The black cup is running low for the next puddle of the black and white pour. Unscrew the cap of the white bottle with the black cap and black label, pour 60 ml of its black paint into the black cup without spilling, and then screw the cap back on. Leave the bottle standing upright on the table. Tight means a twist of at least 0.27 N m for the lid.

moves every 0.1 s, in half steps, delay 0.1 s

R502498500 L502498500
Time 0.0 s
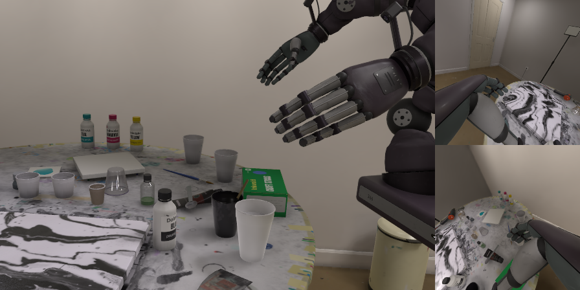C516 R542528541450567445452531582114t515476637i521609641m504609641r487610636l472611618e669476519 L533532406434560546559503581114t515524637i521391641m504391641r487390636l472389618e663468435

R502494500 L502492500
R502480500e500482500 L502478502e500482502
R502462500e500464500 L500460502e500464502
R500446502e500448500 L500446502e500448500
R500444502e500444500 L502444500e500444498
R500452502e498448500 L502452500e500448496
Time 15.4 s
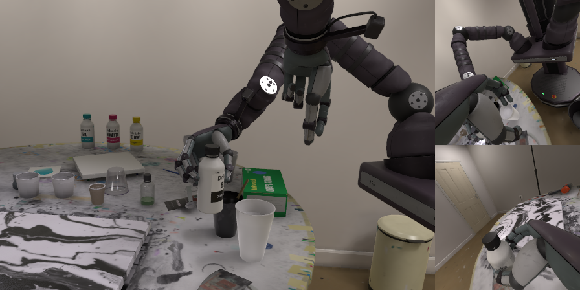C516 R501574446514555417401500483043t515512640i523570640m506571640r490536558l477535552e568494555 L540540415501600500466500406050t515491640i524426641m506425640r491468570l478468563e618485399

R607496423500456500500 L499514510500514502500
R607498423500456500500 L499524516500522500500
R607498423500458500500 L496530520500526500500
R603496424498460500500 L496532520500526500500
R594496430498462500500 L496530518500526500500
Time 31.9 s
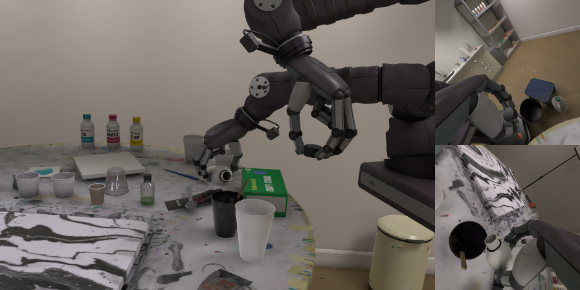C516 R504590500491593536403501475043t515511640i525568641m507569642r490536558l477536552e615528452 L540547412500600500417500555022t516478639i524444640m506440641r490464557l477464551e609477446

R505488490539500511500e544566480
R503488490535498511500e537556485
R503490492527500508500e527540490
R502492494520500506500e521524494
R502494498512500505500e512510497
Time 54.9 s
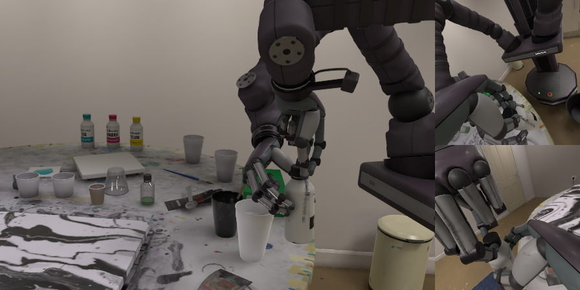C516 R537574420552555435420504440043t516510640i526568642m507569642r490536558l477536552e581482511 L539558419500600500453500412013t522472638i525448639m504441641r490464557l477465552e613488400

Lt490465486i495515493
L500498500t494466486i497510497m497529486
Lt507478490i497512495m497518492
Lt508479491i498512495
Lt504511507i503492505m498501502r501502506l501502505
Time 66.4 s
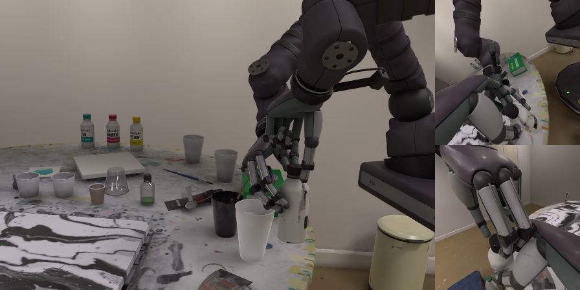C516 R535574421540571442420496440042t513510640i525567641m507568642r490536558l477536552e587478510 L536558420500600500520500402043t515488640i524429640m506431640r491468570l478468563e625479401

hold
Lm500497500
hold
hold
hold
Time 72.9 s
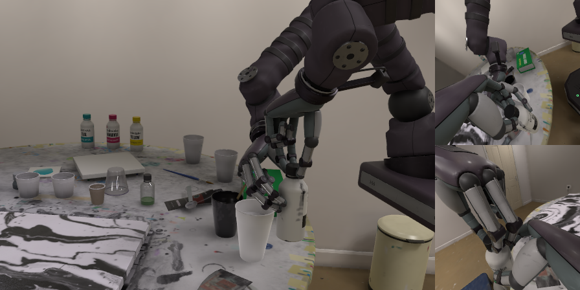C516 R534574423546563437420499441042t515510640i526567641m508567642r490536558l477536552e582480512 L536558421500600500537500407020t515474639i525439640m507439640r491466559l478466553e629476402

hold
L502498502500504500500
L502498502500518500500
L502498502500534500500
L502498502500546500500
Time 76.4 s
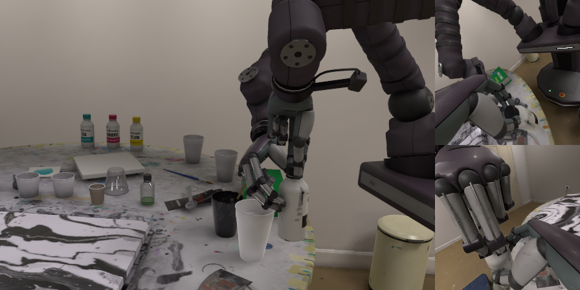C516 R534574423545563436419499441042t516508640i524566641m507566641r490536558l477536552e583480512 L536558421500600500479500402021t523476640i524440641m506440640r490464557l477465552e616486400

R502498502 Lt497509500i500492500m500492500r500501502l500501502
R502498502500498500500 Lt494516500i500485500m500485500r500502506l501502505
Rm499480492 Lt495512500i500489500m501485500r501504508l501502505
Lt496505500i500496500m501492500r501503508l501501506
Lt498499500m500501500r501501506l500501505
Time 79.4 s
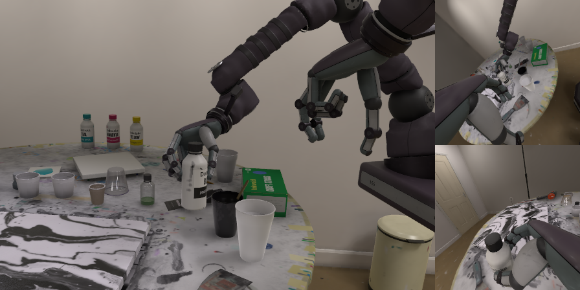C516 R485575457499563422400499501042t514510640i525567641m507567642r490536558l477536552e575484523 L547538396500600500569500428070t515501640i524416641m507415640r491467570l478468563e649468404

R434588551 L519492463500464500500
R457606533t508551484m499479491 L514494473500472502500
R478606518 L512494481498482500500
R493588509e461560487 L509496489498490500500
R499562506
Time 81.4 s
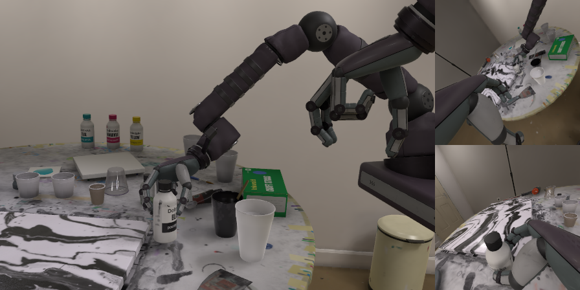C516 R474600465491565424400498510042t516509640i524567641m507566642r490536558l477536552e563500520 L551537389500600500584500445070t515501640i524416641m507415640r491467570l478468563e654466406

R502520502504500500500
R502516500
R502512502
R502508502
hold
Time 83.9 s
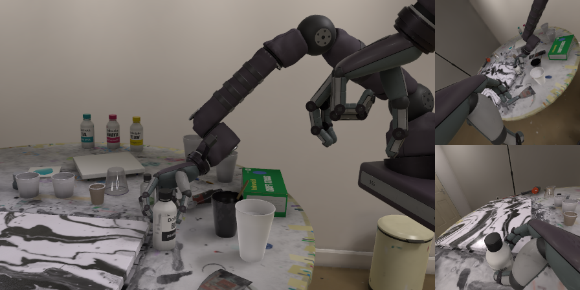C516 R473605465491567427400497509042t514510640i524567641m507567642r490536558l477536552e562503519 L551537389500600500584500445070t515501640i524416641m507415640r491467570l478468563e654466406

Rt500499500i500501500m500501500
Rt500497500i500503500m501503500
Rt500495500i499504500m501504500
Rt501491499i499512499m500512499r500498504l501498504
Rt501488499i499517499m499517498r500498506l501497506
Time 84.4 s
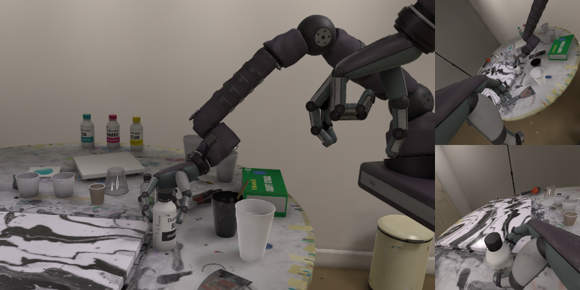C516 R473605465491567427400497509049t514506640i524571642m507570642r490536558l477536552e562502519 L551537389500600500584500445070t515501640i524416641m507415640r491467570l478468563e654466406

Rt501494499i500512499m499513498r501498506l501497507
Rt500499500i500504500m499505499r501499507l500498505
Rt500503500r501498506l500499504
Ri500499500l500499503
Rr500499502
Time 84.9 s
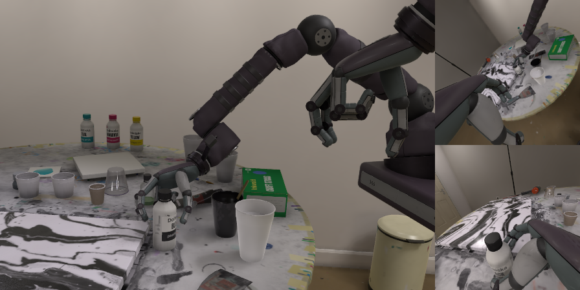C516 R473605465491567427400497509071t515499639i524585641m506585640r491533568l478532561e562502519 L551537389500600500584500445070t515501640i524416641m507415640r491467570l478468563e654466406

R502498502t500498500i500502500m500502500r500500501
R503492508t500498500
R505482516t500498500i500503500m500503500
R505460535
R508438549t500499500i500501500
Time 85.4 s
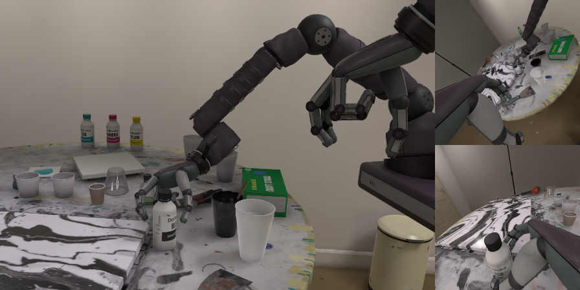C516 R474603467491567427400497509074t515497639i524587641m506587640r491532570l478531562e563501520 L551537389500600500584500445070t515501640i524416641m507415640r491467570l478468563e654466406

R509420559
R513408557
R520402546
R529400535
R536406521
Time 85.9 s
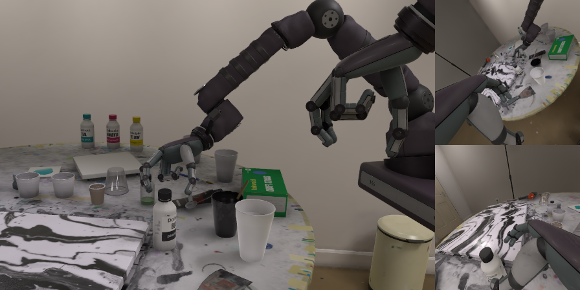C516 R476587477491567427401497510076t515497639i524588641m506588640r491532570l478531562e571488528 L551537389500600500584500445070t515501640i524416641m507415640r491467570l478468563e654466406

R539414513
R534432507
R526450502
R516470501
hold
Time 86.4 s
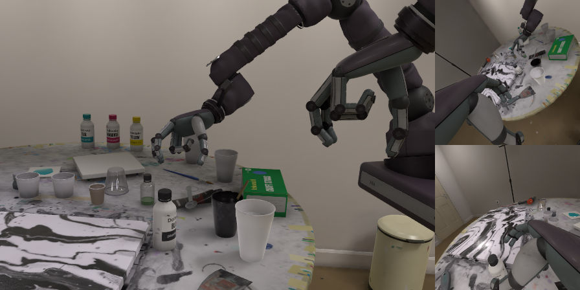C516 R482573479491567427401497510076t515497639i524588641m506588640r491532570l478531562e579479531 L551537389500600500584500445070t515501640i524416641m507415640r491467570l478468563e654466406

hold
hold
hold
hold
hold
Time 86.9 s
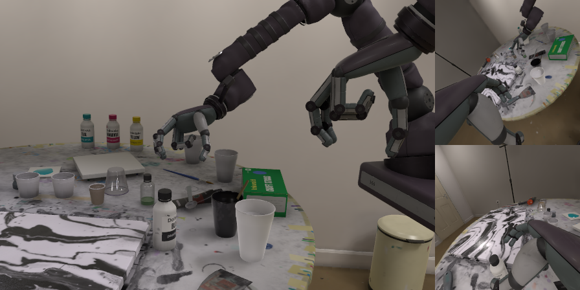C516 R483572479491567427400497509076t515497639i524588641m506588640r491532570l478531562e580478531 L551537389500600500584500445070t515501640i524416641m507415640r491467570l478468563e654466406

hold
hold
hold
hold
hold
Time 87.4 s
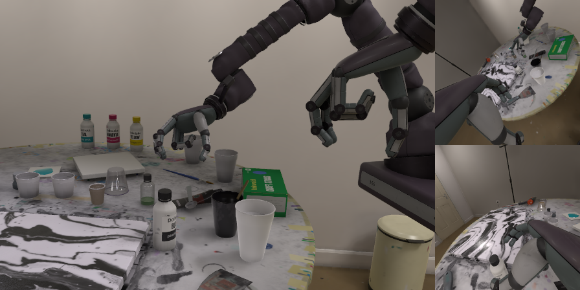C516 R483572479491567427400497509076t515497639i524588641m506588640r491532570l478531562e580478531 L551537389500600500584500445070t515501640i524416641m507415640r491467570l478468563e654466406

hold
hold
hold
hold
hold
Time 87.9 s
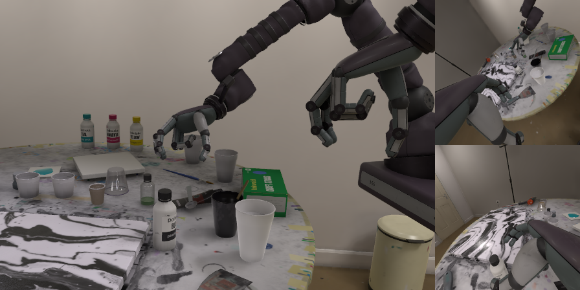C516 R483572479491567427400497509076t515497639i524588641m506588640r491532570l478531562e580478531 L551537389500600500584500445070t515501640i524416641m507415640r491467570l478468563e654466406

hold
hold
hold
hold
hold
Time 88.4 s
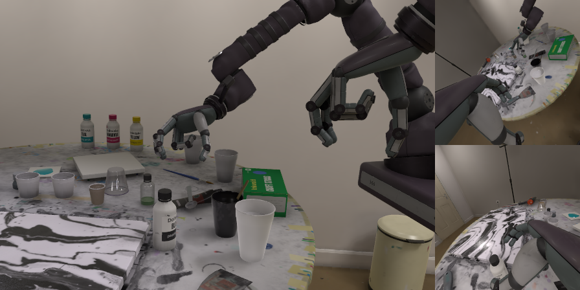C516 R483572479491567427400497509076t515497639i524588641m506588640r491532570l478531562e580478531 L551537389500600500584500445070t515501640i524416641m507415640r491467570l478468563e654466406

done
